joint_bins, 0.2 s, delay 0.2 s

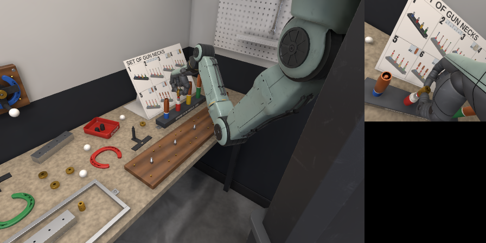R joints -10 27 99 13 -90 -18, 683 171 125, 0 0 -100, 85 53 0, 5, tips 22 38 128, 25 70 131, 8 54 76, -14 51 68. Torso joints 680. Base. Camera -289 299 644, 81 -13 -57, -12 -99 5

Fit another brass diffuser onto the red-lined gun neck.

130 122 130 134 140 126 0 128 128 128 128 128 128 128 128 128 128 128 128 128 128 128 128
